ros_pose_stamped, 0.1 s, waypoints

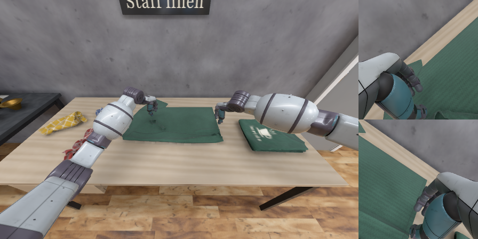R 793 -267 900, 0 0 -100, 100 0 0, 30, tips 21 33 153, 30 83 155, 6 83 154. L 885 194 891, 7 -2 -100, -96 26 -7, 30, tips 21 -33 154, 30 -83 155, 6 -83 154. Base. Head 0 43. Camera 197 0 1452, 73 0 -68, 0 -100 0
right_pose: {position: {x: 0.7926, y: -0.2672, z: 0.9000}, orientation: {x: -0.707, y: -0.708, z: 0.001, w: 0.001}}
right_gripper: {position: 0.0299}
right_thumb: {thumb_x: 0.0214, thumb_y: 0.0329, thumb_z: 0.1529}
right_index: {index_x: 0.0296, index_y: 0.0829, index_z: 0.1546}
right_middle: {middle_x: 0.0059, middle_y: 0.0834, middle_z: 0.1544}
left_pose: {position: {x: 0.8846, y: 0.1939, z: 0.8906}, orientation: {x: -0.609, y: 0.793, z: -0.027, w: 0.020}}
left_gripper: {position: 0.0302}
left_thumb: {thumb_x: 0.0215, thumb_y: -0.0327, thumb_z: 0.1535}
left_index: {index_x: 0.0300, index_y: -0.0832, index_z: 0.1548}
left_middle: {middle_x: 0.0057, middle_y: -0.0834, middle_z: 0.1544}
base: {forward: 0.0000, left: 0.0000, turn_left: 0.000}
head: {pan: 0.000, tilt: 0.750}

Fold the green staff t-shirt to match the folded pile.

right_pose: {position: {x: 0.7925, y: -0.2673, z: 0.8998}, orientation: {x: -0.707, y: -0.707, z: 0.001, w: 0.001}}
right_gripper: {position: 0.0293}
right_thumb: {thumb_x: 0.0208, thumb_y: 0.0324, thumb_z: 0.1530}
right_index: {index_x: 0.0296, index_y: 0.0829, index_z: 0.1541}
right_middle: {middle_x: 0.0059, middle_y: 0.0836, middle_z: 0.1550}
left_pose: {position: {x: 0.8846, y: 0.1939, z: 0.8906}, orientation: {x: -0.603, y: 0.797, z: -0.024, w: 0.018}}
left_gripper: {position: 0.0304}
left_thumb: {thumb_x: 0.0216, thumb_y: -0.0330, thumb_z: 0.1528}
left_index: {index_x: 0.0300, index_y: -0.0834, index_z: 0.1548}
left_middle: {middle_x: 0.0058, middle_y: -0.0835, middle_z: 0.1552}
base: {forward: 0.0003, left: 0.0003, turn_left: 0.001}
head: {pan: 0.000, tilt: 0.735}
